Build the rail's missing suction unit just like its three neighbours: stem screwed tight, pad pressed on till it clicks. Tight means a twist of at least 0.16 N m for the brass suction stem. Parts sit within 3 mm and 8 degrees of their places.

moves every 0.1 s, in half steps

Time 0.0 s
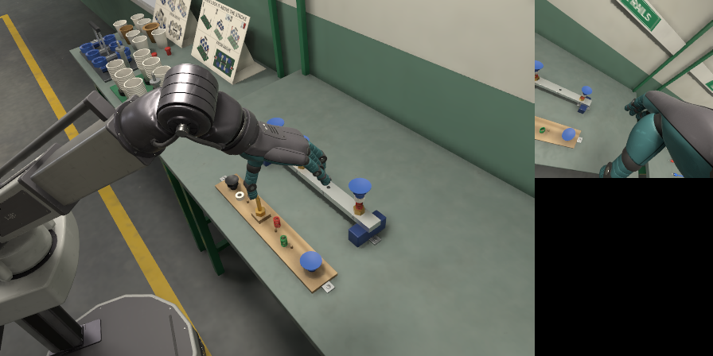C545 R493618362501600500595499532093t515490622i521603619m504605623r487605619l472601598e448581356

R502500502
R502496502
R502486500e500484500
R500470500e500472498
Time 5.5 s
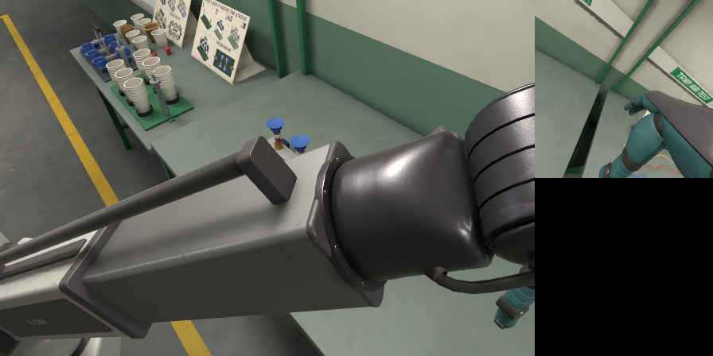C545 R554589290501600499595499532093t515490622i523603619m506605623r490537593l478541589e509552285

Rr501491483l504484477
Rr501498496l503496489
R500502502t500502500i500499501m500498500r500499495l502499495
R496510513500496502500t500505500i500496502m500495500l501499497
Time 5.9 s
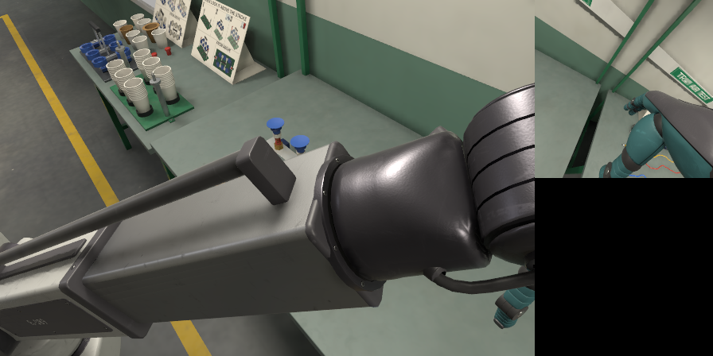C545 R554589291501600500595499532093t515491622i523603619m506604623r491532581l482533571e509552285

R490518528500490502500t500508500i500493502m500492500
R481530548500486500500t500510500i500491503m500490500r500499498
R471542561500480500500t500511500i500490502m500489500
R465552574500476500500t500511500i500492502m500489500
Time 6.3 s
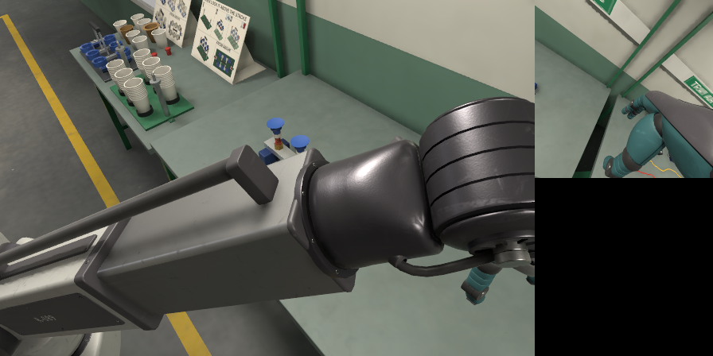C545 R549597302500600499590500544074t515503622i523592622m506592623r491532579l482532570e506558291

R464554581502474502500t500511500i500491501m500489500
R463556583502474502500t500509500i500491501m501489500
R463558583500472500500t500507500i500489500m501489500
R463556585500472500500t500505500i500491500m500495500
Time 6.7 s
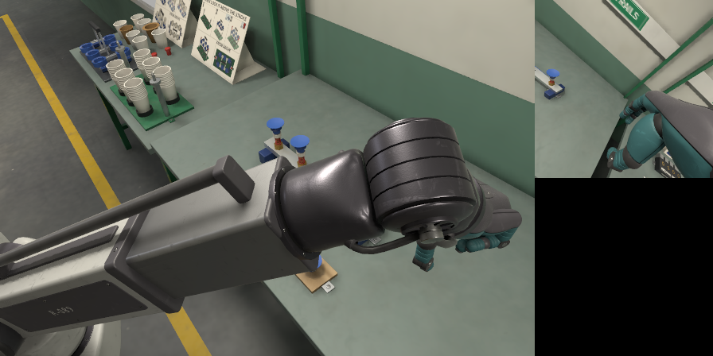C545 R540609320501600499579500562051t515514622i523580623m507578623r491531579l482532570e500569303

R461558583502474502500t500505500i500499500m500496500
R461558583502474502500t500504500i500499500
R463556583500472502500t499500500i500498500
R463556583500472500500t500501500i500498500
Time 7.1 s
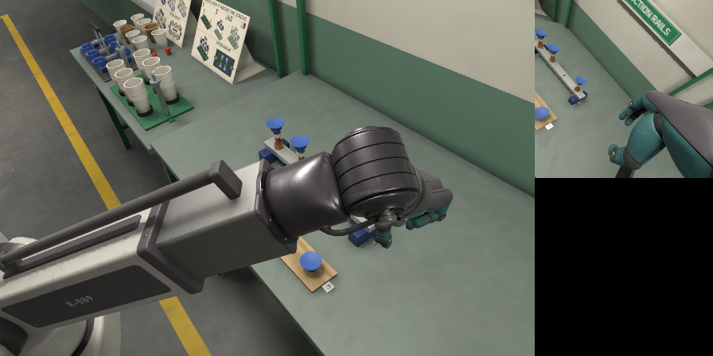C545 R532622339500600499564501577044t515517622i523577623m507576623r491531579l482532570e495581316

R462556581502474500500t500498500i500501500
R460558581502474502500t500506499i500498500m500497499r500499498l501500500
R458556580500472502500t500502500i500499500m499500500r500500499l500500501
R456556580500472500500m500501500
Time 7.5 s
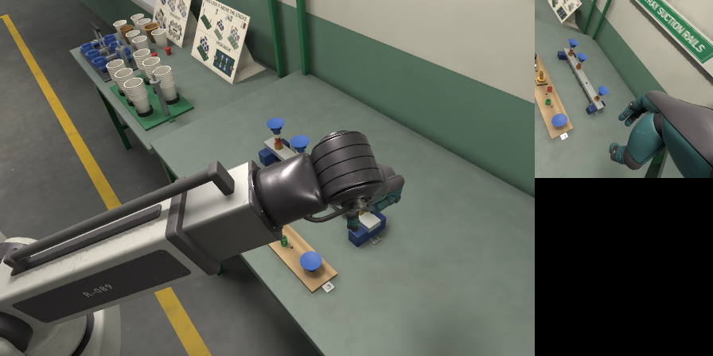C545 R522635356500600499547501588040t515520622i523576623m506575623r491531578l482532570e490592328

R456556578502474500500t500499500
R454556578502474502500
R453556576502474502500
R451556577502474502500
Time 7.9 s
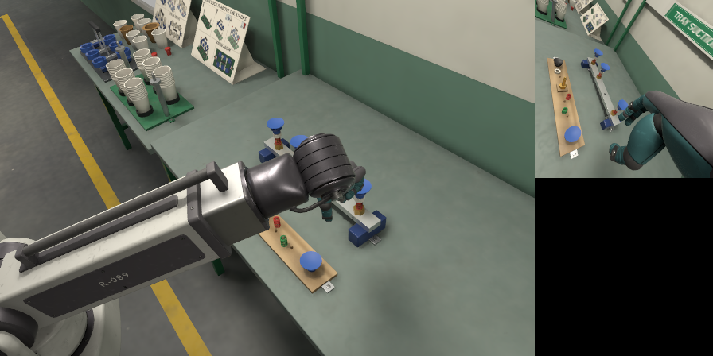C545 R511647374500600500529500596042t515519622i523576623m506576623r491532578l481532571e485602341

R451556577500474500500
R449556575500474500500
R447556573502474502500
R447554573502474502500
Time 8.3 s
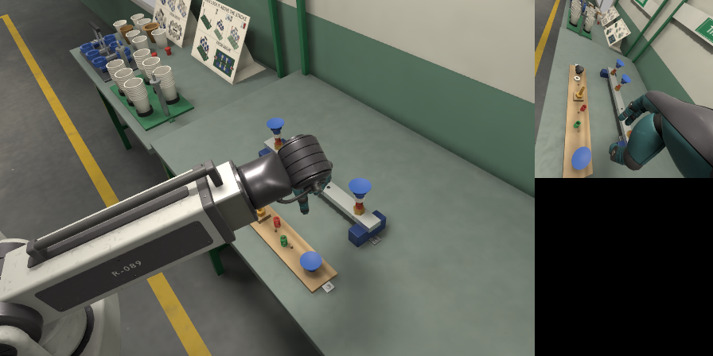C545 R500660391500600500509500600042t515519622i523576623m506576623r491532578l481532571e479613354

R447554573502474500500
R445556572502474500500
R444554570500474502500
R444554570500474502500
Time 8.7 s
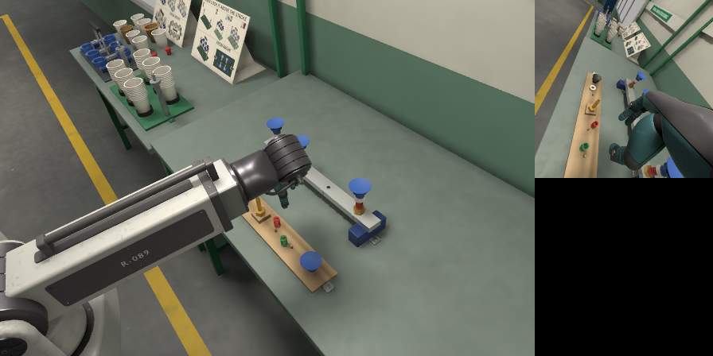C545 R487672407500600499489501599042t515519622i523576623m506576623r491532578l481532571e473623367

R445554572502474500500
R445554572502474500500
R444554570502476502500
R453546560502478502500
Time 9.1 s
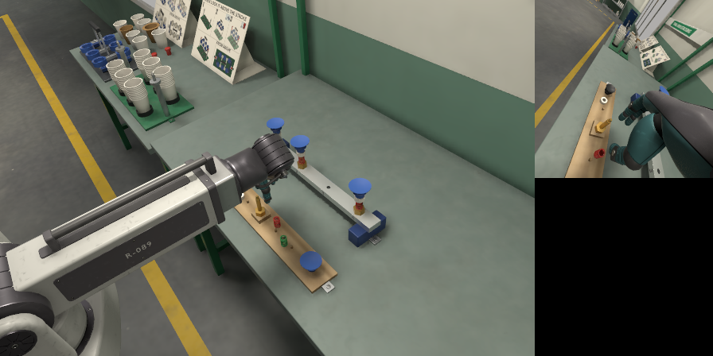C545 R474684422500600500470501595042t515519622i523576623m506576623r491532578l481532571e467632381

R462538551500482502500
R473526535500488502500
R485516521502492500500
R493508509502496500500
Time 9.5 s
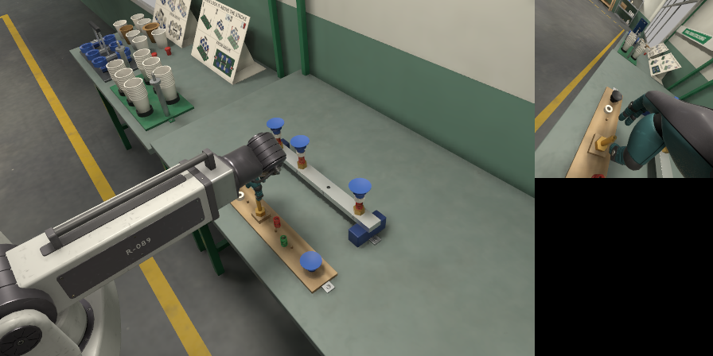C545 R468689429500600500461501592042t515519622i523576623m506576623r491532578l481532571e464637390

R500502502
hold
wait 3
R504500497
R506498497
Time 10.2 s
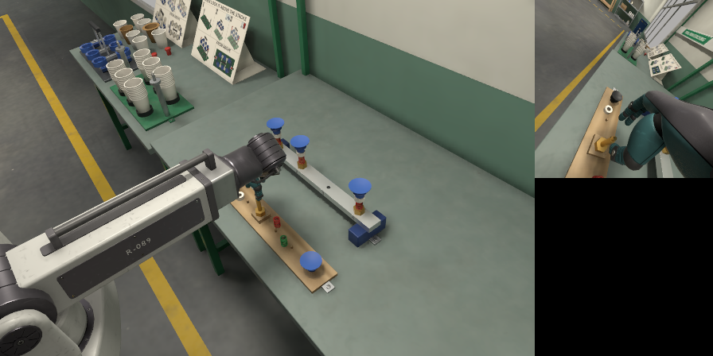C545 R468689430500600500461500592042t515519622i523576623m506576623r491532578l481532571e464638390

R506498497
hold
hold
R507516493
R512532486
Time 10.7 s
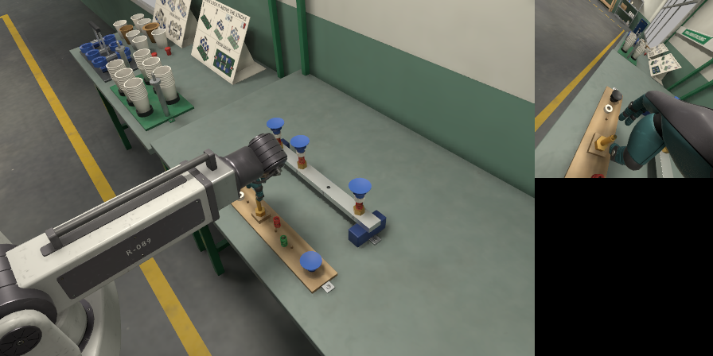C545 R469691429500600500461500592042t515519622i523576623m506576623r491532578l481532571e464639390

R510542488
R505548495
R502550498
R502548498
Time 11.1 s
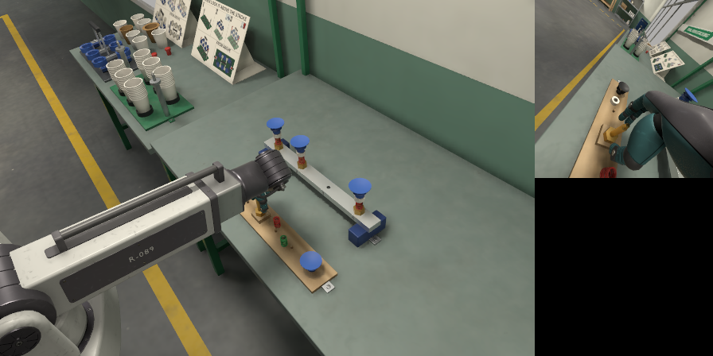C545 R470701428500600500461500592042t515519622i523576623m506576623r491532578l481532571e465647389

R502542498
R502530498
R502516500
hold
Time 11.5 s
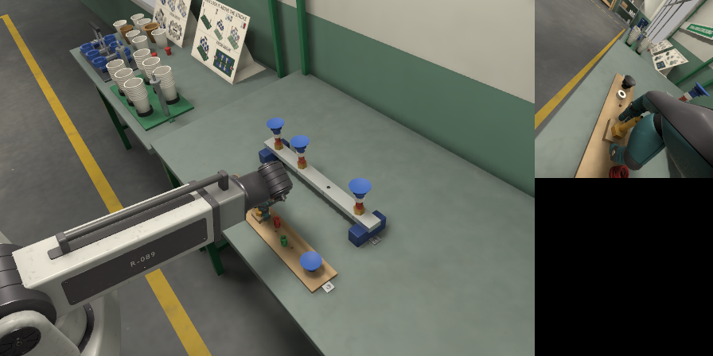C545 R470708428500600500461500592042t515519622i523576623m506576623r491532578l481532571e466653389

hold
hold
R502498498t500503500i500494500m500497500
Rt500507500i500493500m500493500
R500498498t500510500i500493500m500490500
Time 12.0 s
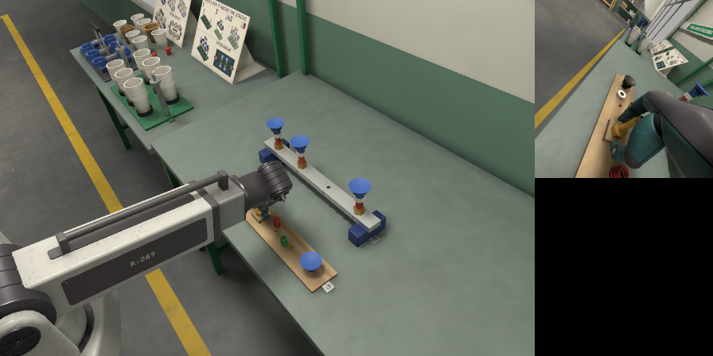C545 R470708427500600500461500592036t515522622i523572623m506573623r491532578l481532571e465653389

R500498498t500506500i500492500m500495500
R502498498t500503500m500495500
Rt500503500i500497500m500500499
Rt501507498i500493499m500495499r500499498l501500499
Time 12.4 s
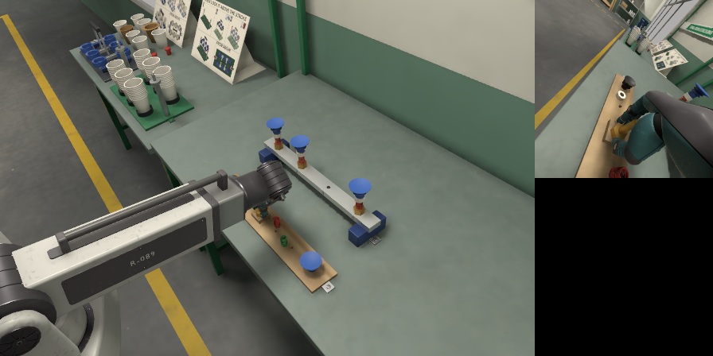C545 R470707428500600500461500592024t515529622i524567623m506569623r491532578l481532571e465653389

Rt502517494i499488497m499490496r500499496l502500497
Rt502518493i498486497m499488496l502499496
R502496498t502516494m500491497r500499496l502499496
R502486498t502517494i498485497m500491497r500499496l502499496
